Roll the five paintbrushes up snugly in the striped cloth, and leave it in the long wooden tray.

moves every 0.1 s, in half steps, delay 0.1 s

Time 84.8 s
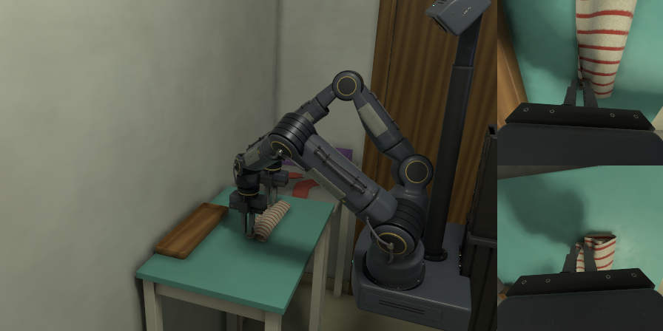C521 R520681628500600500593500463012e578571618 L499682577500600500593500463012e525582515

hold
hold
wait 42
R500496500 L500494500
R492478503 L492478503
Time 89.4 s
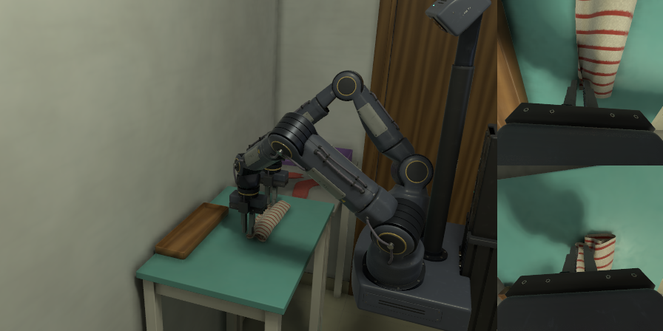C521 R520681628500600500593500463012e578571618 L499682577500600500593500463012e525582515

R491458506500500500540 L489460504
R517452503500500500540 L512452490
R549458499500500500540 L540456472500500500540
R565474498500500500540 L550474464500500500540
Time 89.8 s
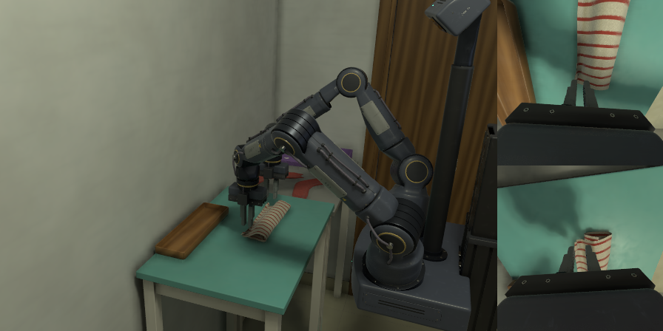C521 R521674629500600500593499462028e581568618 L500673576500600500593500463012e527579513

R559494499500500500540 L545496467500500500540
R535504500500500500531 L527504481500500500540
L511500492498500500540
L502498498498500500533
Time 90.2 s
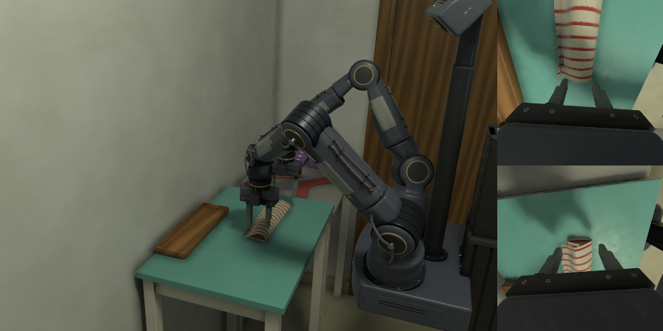C521 R531672629500600500593500463078e590563619 L507672570500600500593500463052e531573508

hold
R502498500
hold
hold
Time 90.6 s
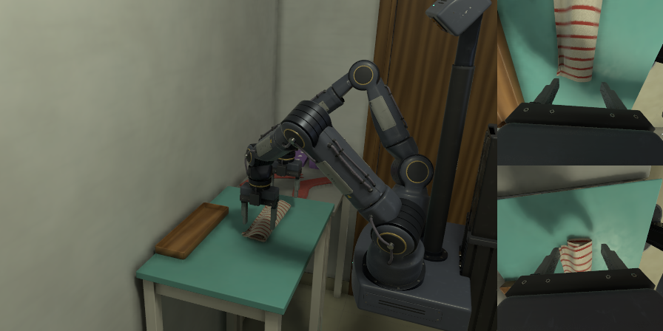C521 R531672629500600500593500463080e590563619 L507672570500600499593500463080e532573508

R500522500 L500524500502500500500
R500546502500502500500 L498546502502502500500e473528509
R500556502 L494556503e472532513
R500550500502502500482 L496550503502500500482
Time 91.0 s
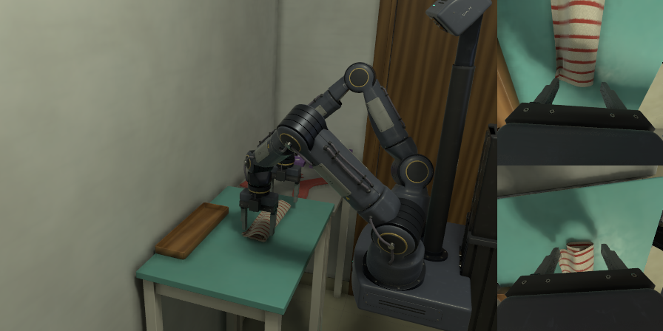C521 R531678629500600500592500462080e587565619 L507678571500600500592500462080e529575509

R500528498 L500530502
R499506496500500502466 L502508502500500500466
R499498494 L505500503
R499498494500500500461 L505498505500502500460
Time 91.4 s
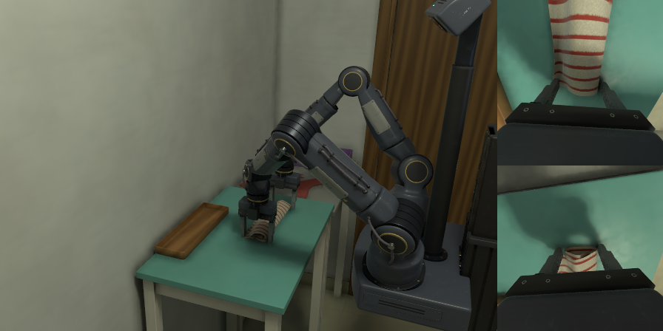C521 R530684629500600500592500461062e583568620 L506684572500600501592500462072e526579511

R499498494 L503498506500500500465
R499500494500500500490 L503498506500500500490
R499500494500500500490 L503498506500500500490
R499498492500500500490 L505498503500500500490
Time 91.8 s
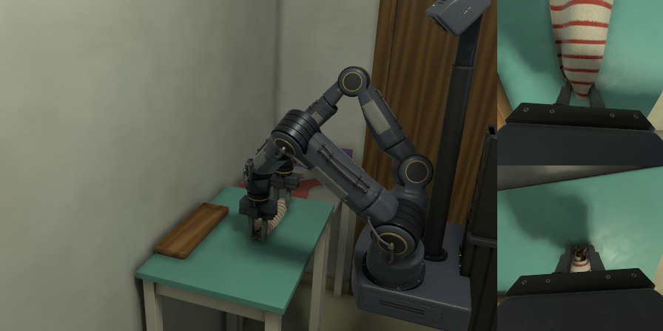C521 R530684628500600500592500461030e582568619 L507684573500600500592500462030e526579512

R501498492500500500490 L505498503500500500490
R501498494 L505500503500500500490
R500498498500500500490 L503500504500500500490
R500498498500500500490 L502498500500500500490
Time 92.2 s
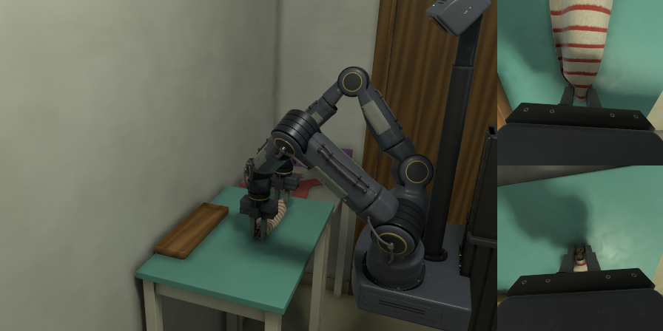C521 R529684627501600500592500461013e582568619 L507684574500600500592500462020e526579513

R502498498500500500495 L502498500500500500490
R502498500500500500495 L502500500500500500491
R502498500500500502495 L502500500500500500495
L502500500500500500495
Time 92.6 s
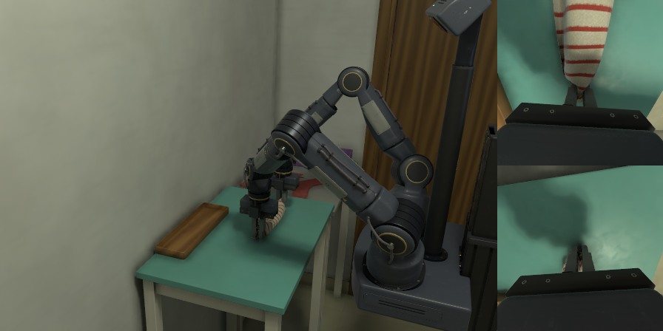C521 R529684627501600500592500461005e582568618 L507684574500600500592500462005e526579513

R502500500500500500500
hold
hold
R502498498500500500490 L502500498500500500490
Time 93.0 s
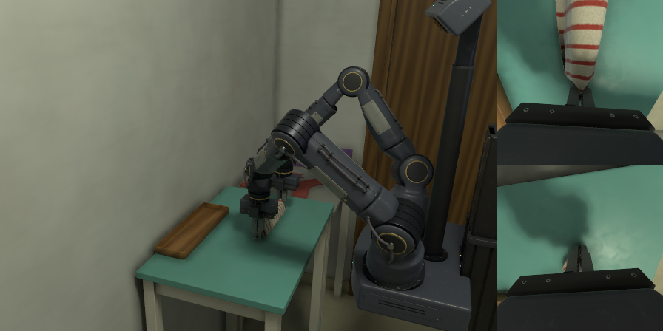C521 R529684627500600500592500461004e582568619 L507684574500600500592500462004e526579513

hold
hold
hold
hold
hold
